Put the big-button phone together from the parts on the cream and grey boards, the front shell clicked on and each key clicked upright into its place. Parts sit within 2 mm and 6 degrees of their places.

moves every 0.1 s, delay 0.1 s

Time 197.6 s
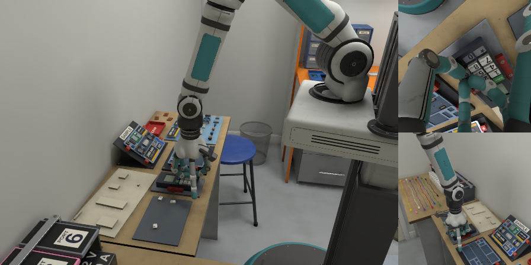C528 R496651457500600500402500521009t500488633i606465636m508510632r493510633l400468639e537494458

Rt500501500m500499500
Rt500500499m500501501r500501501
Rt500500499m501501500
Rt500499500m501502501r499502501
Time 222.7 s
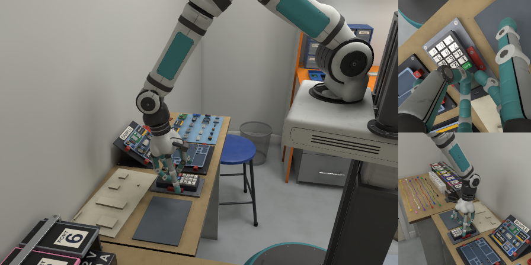C528 R485643450525597495406526520028t500516636i555486657m514521653r487522653l449489658e531501456

Ri487505499m498497500r503497500l514505498
Rt500499500i493502498m497497498r501498499l505501498
Rt500491507i490501491m497496489r502495489l504499491
Rt500487510i489500472m500499472r499497472l502495473
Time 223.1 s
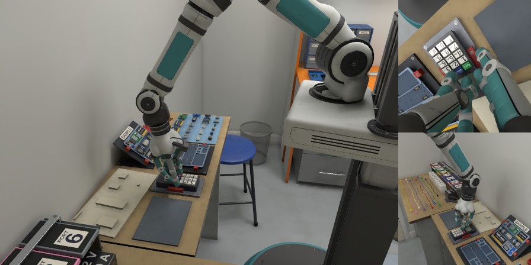C528 R485643450525597495405526520029t500524631i532494656m512518653r489520654l478499655e531501456

Rt500479513i494498458m504504460r495502462l497493458
Rt500479513i503497465m505507469r494508465l491493466
Rt500483510i507497479
Rt500494503i505498495m502505496r499504491l495498495
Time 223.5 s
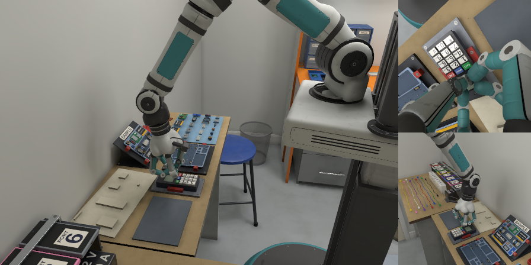C528 R485643450525597495405526520017t500506644i520494617m514517616r486517617l481494617e531501456

Ri503499497m501503497r499502498l496499497
Ri501499498m501502496l498499496
R501503501
R501509501
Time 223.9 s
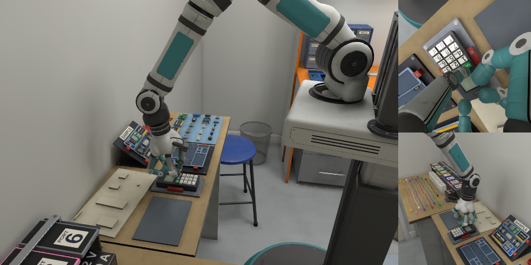C528 R485643450525597495405526520020t500500647i526492609m516522610r484522609l475492610e531501456

R501509500
R501505500
R502507500
R502514501
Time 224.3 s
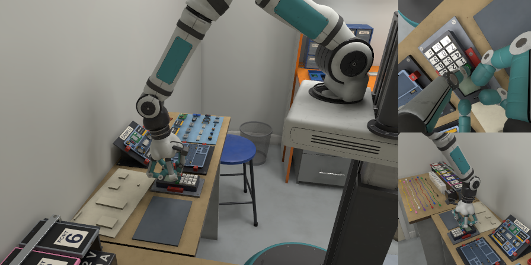C528 R485647450525597495405526520020t500500647i525491609m516522608r484522609l475492608e529504456

R501514501
hold
R500506500
R501497501t500498501
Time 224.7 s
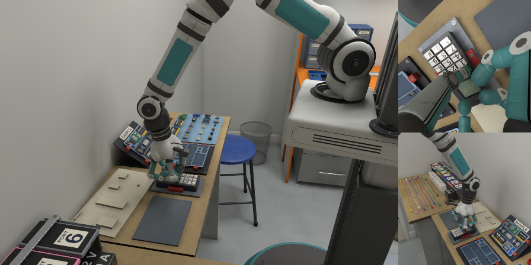C528 R485647450526597495406526520021t500501646i525491609m516522608r484522609l475491608e528504456

R502494506
R504495514t500499500
R505504514
R503514507t500501500
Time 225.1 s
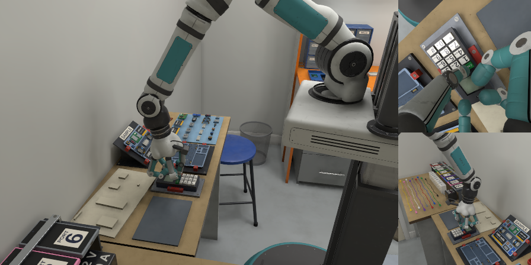C528 R486647454525597495406526520021t500499647i525491609m516522608r484522609l475491608e529503459

R501514502
R501513501
R501507501
R501497501
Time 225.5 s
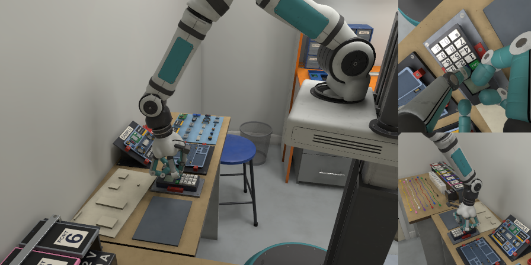C528 R486647454526597494406526520021t500501646i525491609m516522608r484522609l475491608e528504459

R502494507t500498501
R504495515t500499500
R505504514
R503514506500500501500
